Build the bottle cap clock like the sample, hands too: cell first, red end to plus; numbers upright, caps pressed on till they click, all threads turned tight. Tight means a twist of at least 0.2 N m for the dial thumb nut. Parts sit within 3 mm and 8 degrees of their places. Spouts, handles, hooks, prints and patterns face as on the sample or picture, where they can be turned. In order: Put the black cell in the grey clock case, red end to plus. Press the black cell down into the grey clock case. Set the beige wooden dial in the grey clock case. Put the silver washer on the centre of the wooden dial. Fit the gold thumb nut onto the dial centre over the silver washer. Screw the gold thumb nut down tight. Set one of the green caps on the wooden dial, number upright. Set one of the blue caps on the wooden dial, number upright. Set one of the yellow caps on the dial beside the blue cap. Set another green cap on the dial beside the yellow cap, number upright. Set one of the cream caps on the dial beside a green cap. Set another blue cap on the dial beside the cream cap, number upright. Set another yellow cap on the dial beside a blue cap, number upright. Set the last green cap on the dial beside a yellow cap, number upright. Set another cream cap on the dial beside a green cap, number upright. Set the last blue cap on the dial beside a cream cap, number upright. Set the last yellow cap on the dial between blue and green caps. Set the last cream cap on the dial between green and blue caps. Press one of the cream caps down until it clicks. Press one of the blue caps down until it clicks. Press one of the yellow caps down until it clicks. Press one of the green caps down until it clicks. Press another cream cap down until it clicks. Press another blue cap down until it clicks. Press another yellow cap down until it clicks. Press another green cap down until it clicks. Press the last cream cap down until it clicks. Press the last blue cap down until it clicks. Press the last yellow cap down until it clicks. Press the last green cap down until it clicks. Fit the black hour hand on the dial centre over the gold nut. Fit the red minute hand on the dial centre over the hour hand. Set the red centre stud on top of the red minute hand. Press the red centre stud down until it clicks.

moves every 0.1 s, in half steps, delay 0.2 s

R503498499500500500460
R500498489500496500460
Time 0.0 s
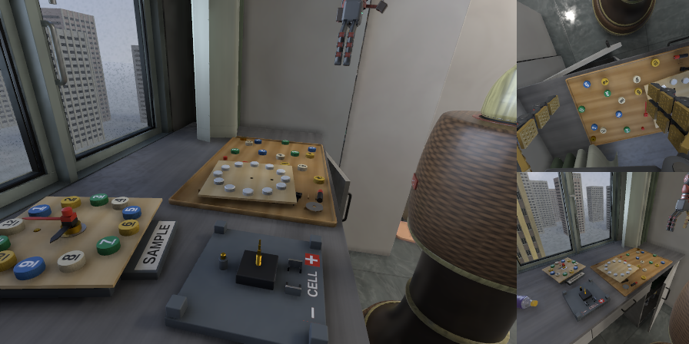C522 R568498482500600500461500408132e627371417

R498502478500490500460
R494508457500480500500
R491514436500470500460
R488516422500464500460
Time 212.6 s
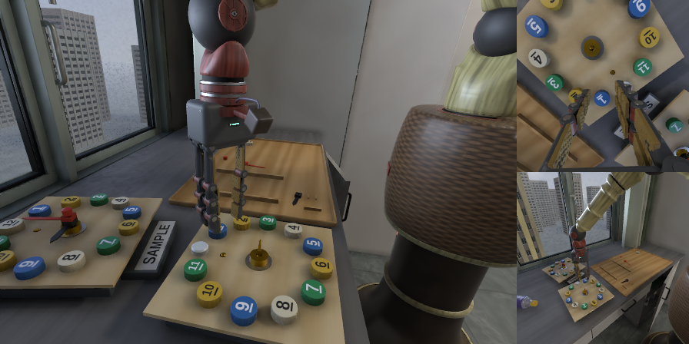C522 R486557346500600499426500433041e558418379

R508500620503486499500
R507500621503488499500
R505500621502488501500
R505502621502488501500
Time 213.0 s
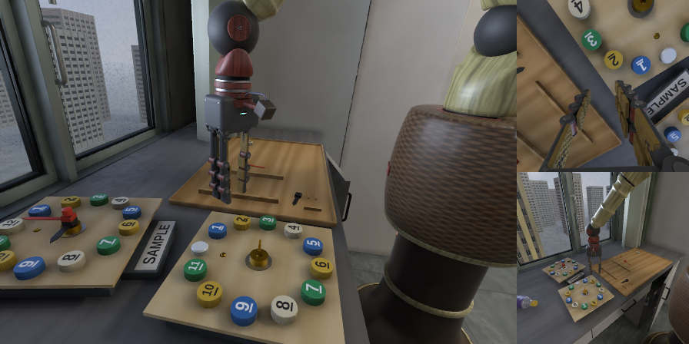C522 R487558371500600500433500426041e558413391

R508500620500486500500
R508500620500486500500
R507500621502488501500
R505500621502488501500
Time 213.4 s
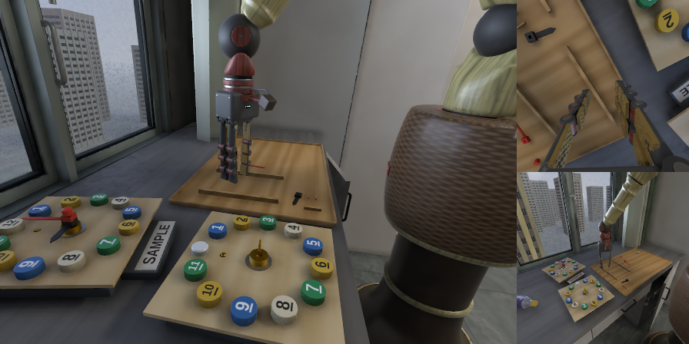C522 R488559396500600499440499420041e558411405

R506502619503488499500
R506502619503486499500
R505500621502486501500
R507500621502488501500
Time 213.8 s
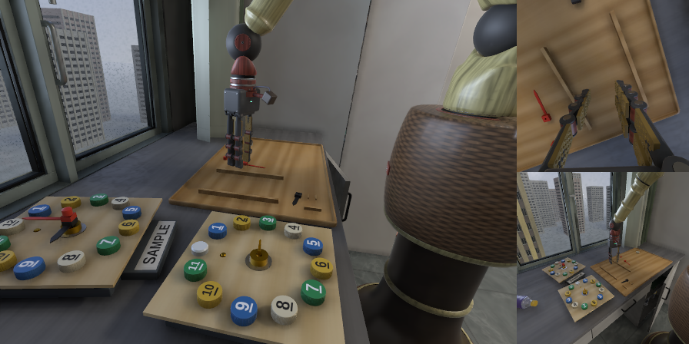C522 R489560420501600499448500415041e558410418

R507500621502488501500
R506500619502488501500
R504500618502488501500
R506500619502488501500
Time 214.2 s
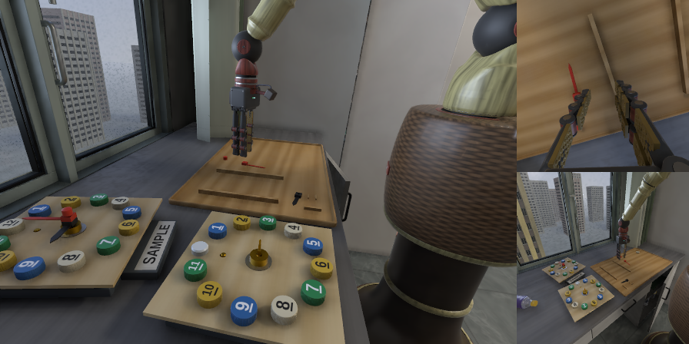C522 R490560445500600499456500410041e558411432

R508502620502486501500
R505500621502486501500
R507500621502488501500
R505500621502488501500
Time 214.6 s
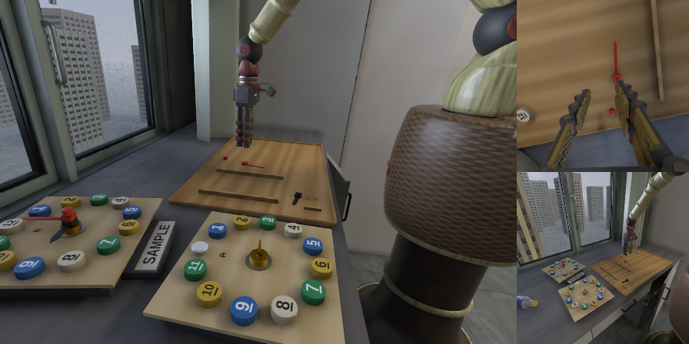C522 R491561470500600500465500406041e559414445

R506500619502488501500
R506502619502486501500
R507504617502486501500
R507512604501488498500
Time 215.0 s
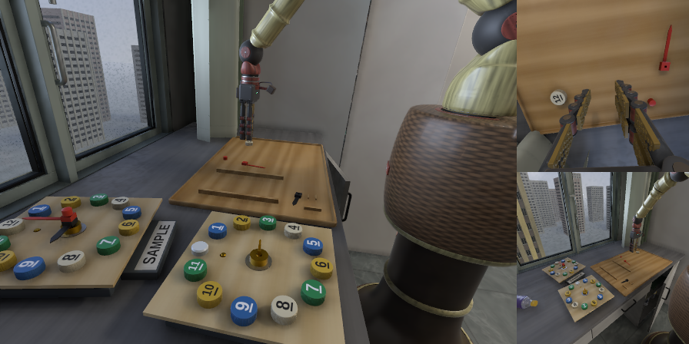C522 R491562495500600500473500404041e560419458

R504520586502492501500
R504524553502496501500
R503522525502498501500
R501510507
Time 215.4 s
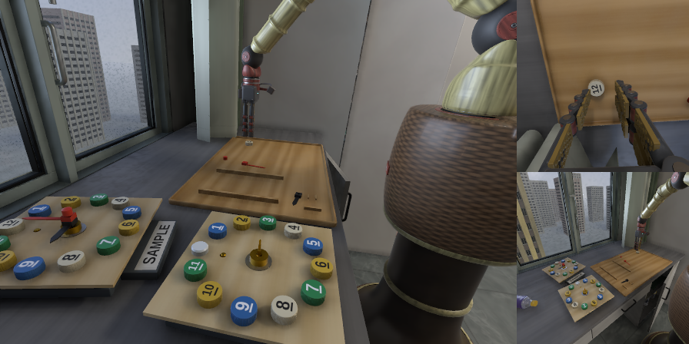C522 R492566515500600499481499402041e560427470

R500500500
hold
hold
hold
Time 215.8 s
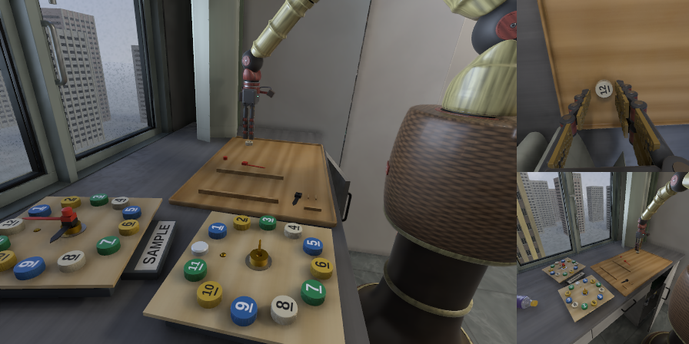C522 R492568517500600500481500402041e560430473

hold
hold
R500496496
hold
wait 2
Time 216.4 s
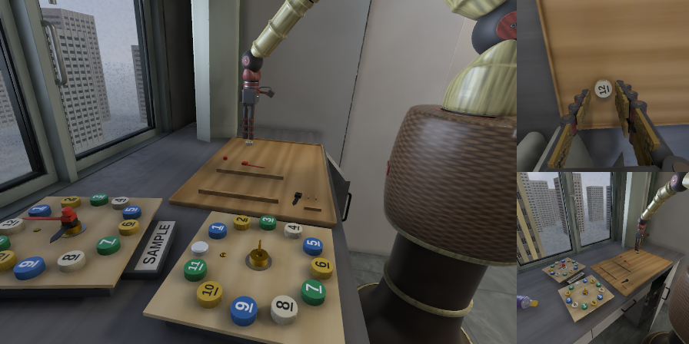C522 R492568517500600500481500402041e560430472

R503512499
R502528501
R503536499
R500528500
R501514498
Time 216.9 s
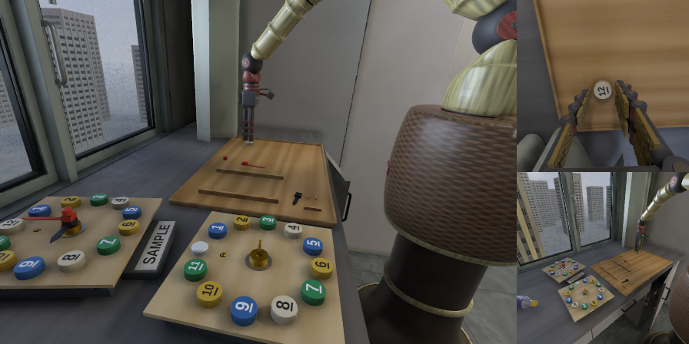C522 R492571517500600500481500402041e559432473

hold
hold
R503496499500500500488
hold
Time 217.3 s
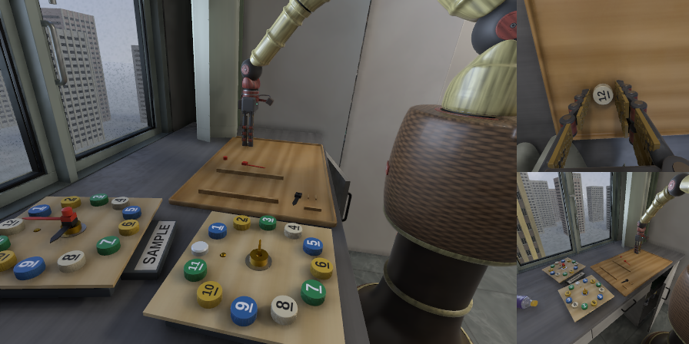C522 R492576517500600500481500402041e558435473

hold
hold
hold
hold
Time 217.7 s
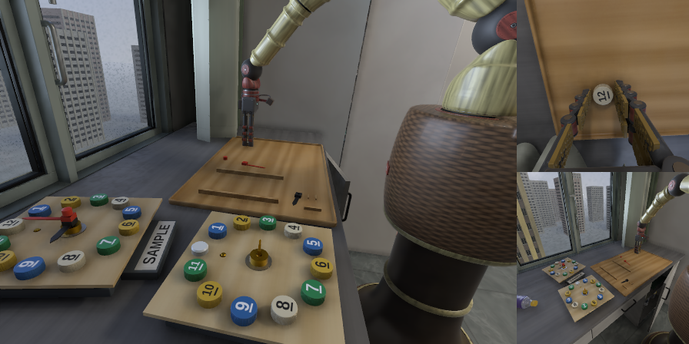C522 R492576517500600500481500402036e558436473

hold
hold
R501482496
R501468492
R499450471502496501500
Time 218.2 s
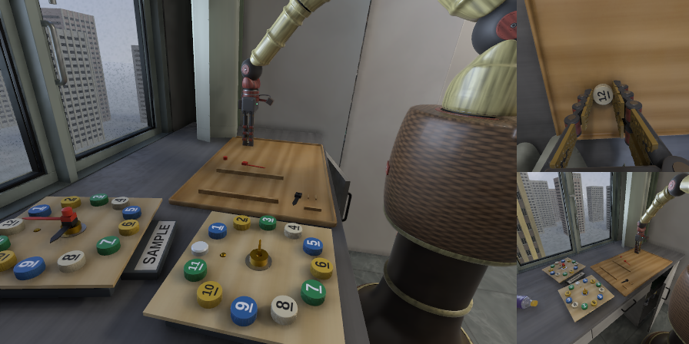C522 R492576517500600500481500402031e558436473

R500448446500492500500
R494454418500484500500
R494470396500478500500
R493484385500476500500
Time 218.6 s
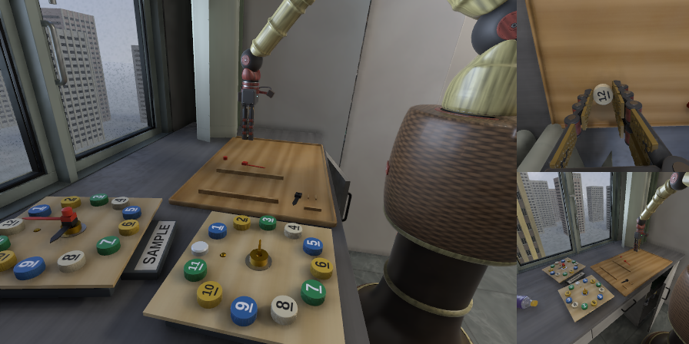C522 R491566510500600500485500401031e559428469

R491488384498476499500
R492492387498474499500
R492492387498474499500
R494492386498474499500
